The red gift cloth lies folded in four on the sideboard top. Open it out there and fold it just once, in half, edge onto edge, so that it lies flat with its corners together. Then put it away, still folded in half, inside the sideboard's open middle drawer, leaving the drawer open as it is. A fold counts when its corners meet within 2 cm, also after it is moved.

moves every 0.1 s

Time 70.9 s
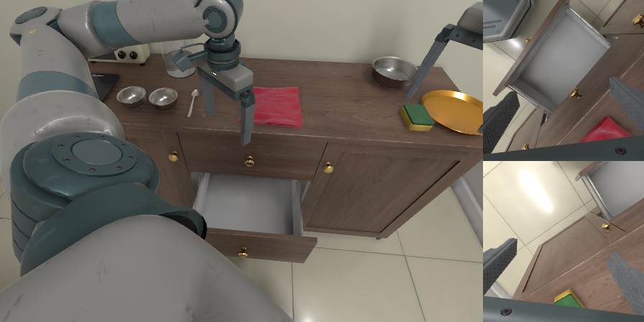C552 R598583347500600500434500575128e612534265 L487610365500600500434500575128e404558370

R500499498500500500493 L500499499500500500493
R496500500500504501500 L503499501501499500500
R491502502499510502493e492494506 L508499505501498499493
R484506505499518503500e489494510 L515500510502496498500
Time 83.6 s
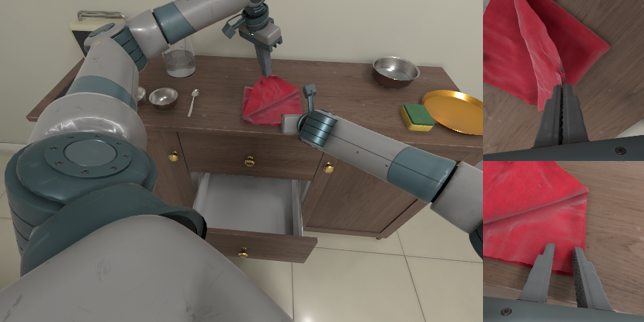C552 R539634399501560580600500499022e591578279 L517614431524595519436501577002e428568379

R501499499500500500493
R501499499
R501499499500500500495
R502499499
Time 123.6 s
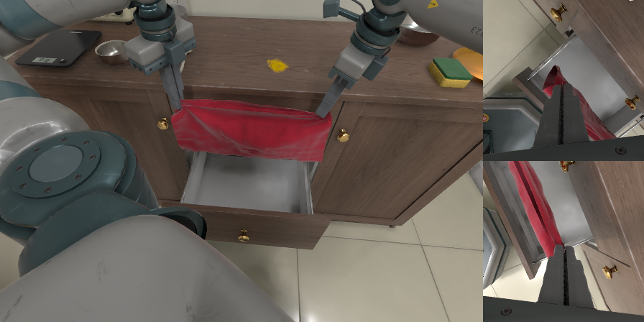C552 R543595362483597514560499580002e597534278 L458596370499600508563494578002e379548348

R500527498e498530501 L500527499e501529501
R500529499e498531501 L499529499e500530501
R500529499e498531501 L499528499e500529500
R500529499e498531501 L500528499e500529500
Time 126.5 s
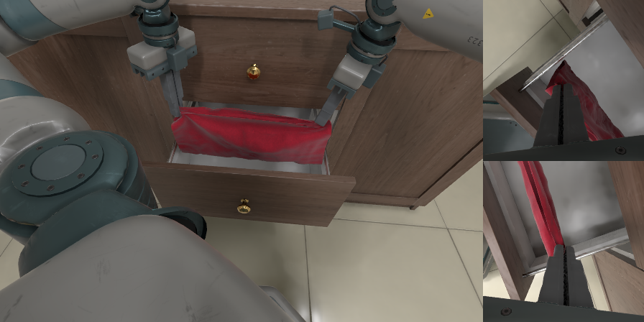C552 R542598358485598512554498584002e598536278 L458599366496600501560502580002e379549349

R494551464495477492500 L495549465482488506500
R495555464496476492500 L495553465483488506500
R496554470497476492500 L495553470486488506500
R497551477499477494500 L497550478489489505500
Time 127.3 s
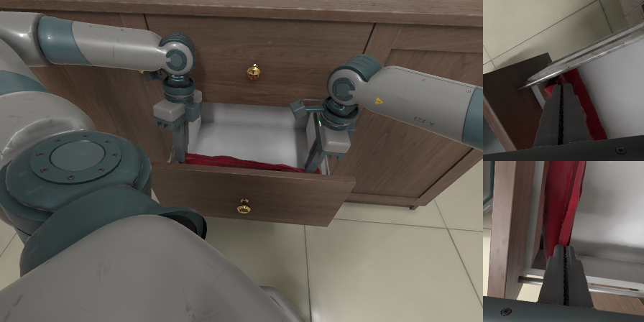C552 R540631347493600504505496600002e599551279 L456631356487597480537523590002e383549353

R503534531503481501500 L503533532518495506500
R504533535504484500500 L504531536521495506500
R504532536506489498500 L503531537522496506500
R504532537509495495500 L504530536521496505500
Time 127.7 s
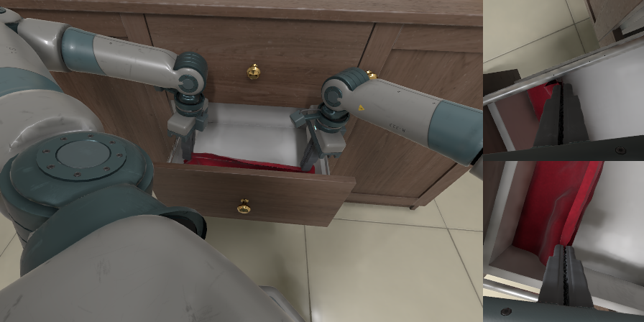C552 R542642358492599506488493599002e593560282 L457641367481598500531506595002e388551358

R504533538516504490500 L504530536521497504500
R505534539524511486500 L504530536521497503500
R504532539530516483500 L503530535521497503500
R503530538533517484500 L503528534521497502500
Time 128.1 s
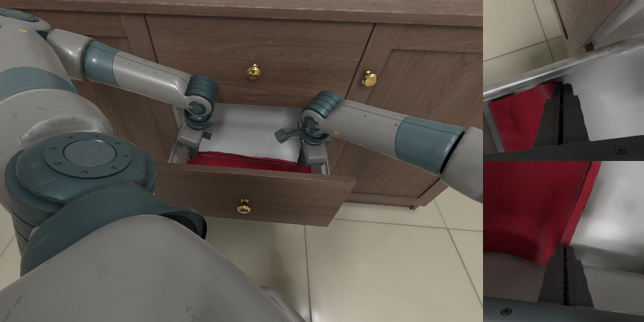C552 R543653370509595529496471596002e587564285 L458651379477595521528486595002e394556363

R501525537529513489500 L503525533519497501500
R501521535523508494500 L503522532516497500500
R501516531515503499500 L503518529513497500500
R502513525510500501510 L502514524511496499506
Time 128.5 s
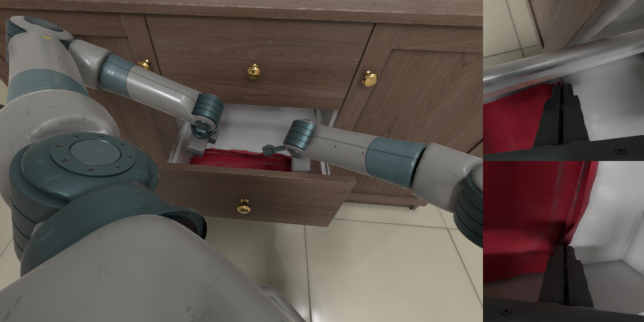C552 R544660381519585549501450586002e581570286 L459659389475590536524470592002e399560366

R501508517506497501506 L502509517509496499500
R501505510503496500506 L501504510508496499508e509505505
R500502505501496499500 L501501505507496500500e508502506
R500503502499497499503e497509499 L500500503506496500500
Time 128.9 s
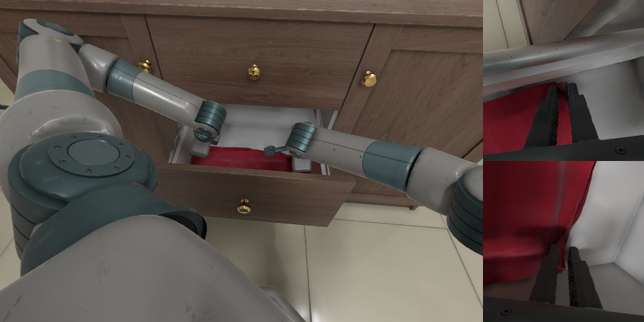C552 R544661385517583553498446584015e580573287 L460661392474587542520462590014e402562368

R500502502500498498500 L501498502505496500500
R501502503 L500497503505496501504
R501500504502499499500 L501495504505496501500
R501495504503499499513 L500491503506496502511
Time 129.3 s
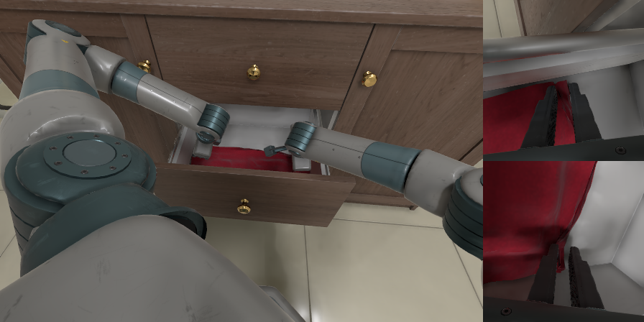C552 R544660387517582554496445584027e580574286 L460660393471584546516457589029e404563370

R499483500504498501500 L501479499507495503500
R498471493504498504512 L502467494508495504511
R496459490505498505500 L503458490508495505500
R496456489504498506500 L503457488507496504500
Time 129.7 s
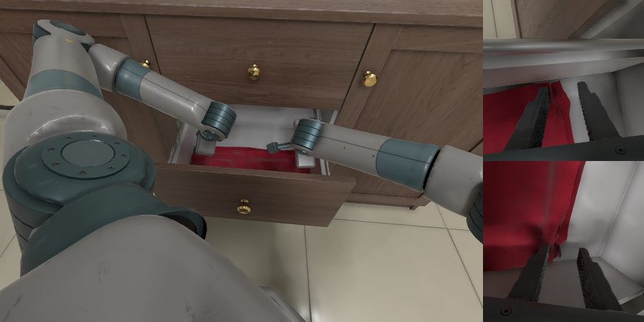C552 R543652385513580558496442581040e585570285 L460651392466579551514451586040e406564371

R496468491 L502469490
L501482494502498502500
hold
hold
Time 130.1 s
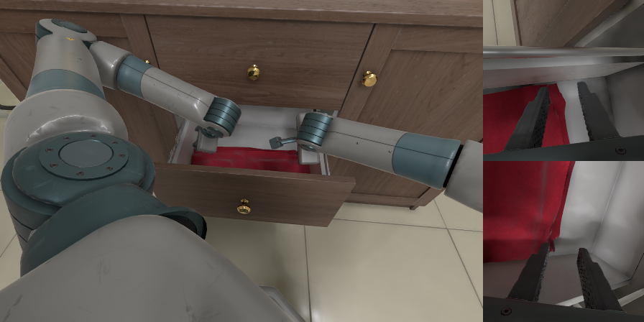C552 R543647383510580559497441581040e590566283 L461645390463577552513449585040e408563372

R500498499501500500500
hold
hold
hold
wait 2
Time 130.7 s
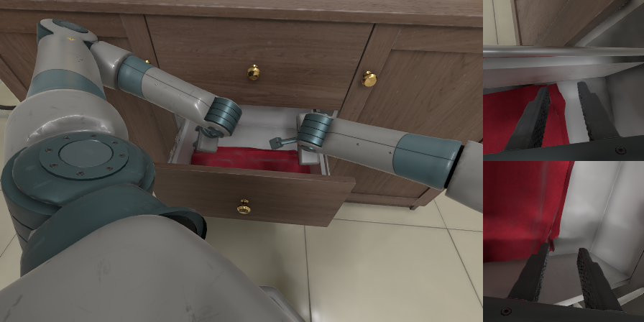C552 R543646383510580560497440580040e590566283 L461645390463577552513449585040e408564372

R500499500 L499499500
hold
L499500500
R500499500
hold
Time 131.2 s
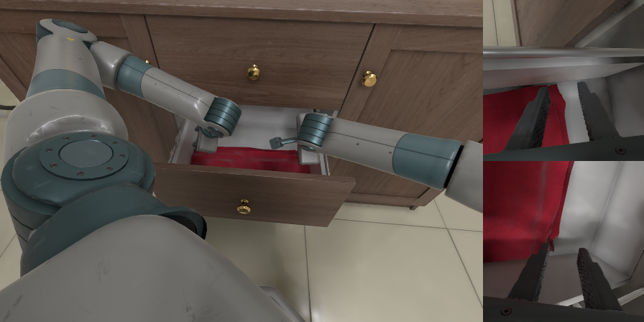C552 R543646383510580560497440580040e590566283 L460645390463577552513449585040e408564372

hold
hold
R501506499498502497489 L498507498499500499489
R503514498495504495478 L496516496497499498478
R504523497494505493500 L495525495496498497500
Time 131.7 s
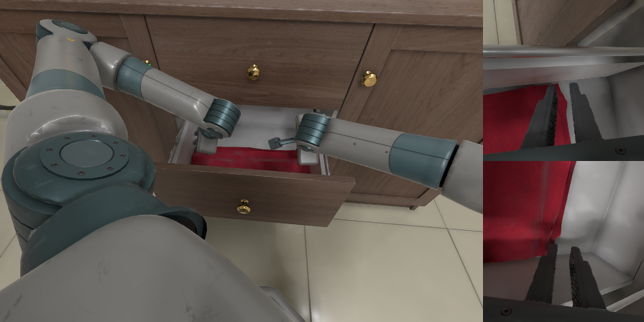C552 R543648383513580558497442581018e588567284 L460647390463578551512450586018e408564372

R505526497494505493500 L495530496496498497500
R504527497496503495500 L497529497497499497500
R503525498 L498527498
R501521499 L499521498
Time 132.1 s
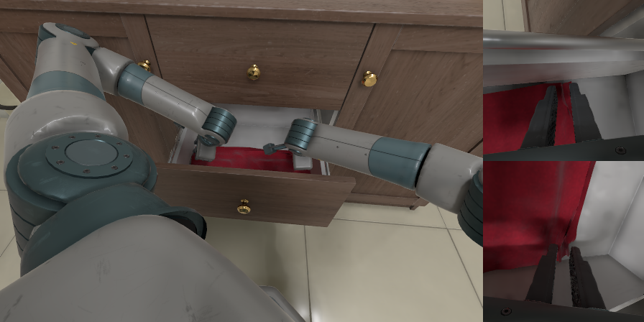C552 R544657382520582553497446584018e582571286 L459657389465581547509453588018e408566371

R500517500500501499497 L500516500500500500496
R500510503500502501500 L500509504
R501505507501503503500 L501504509502500501495
R501502512502504505500 L502501516503499502500
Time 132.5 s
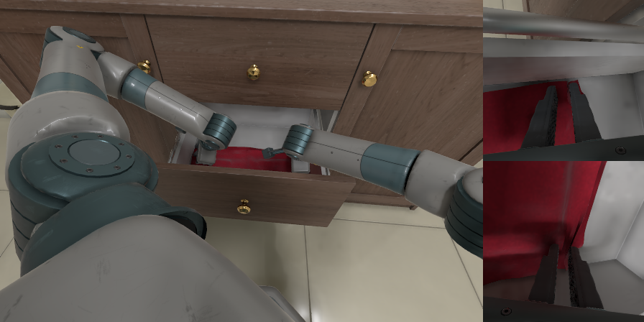C552 R545661383520583553499446584015e580574286 L459661390465581547509453588016e409567372

R502501516503506507496 L503500521504499503496
R502501516504506507500 L503499521504499503500
R502500514503506506500 L502499518503499503500
R501497508 L501496512
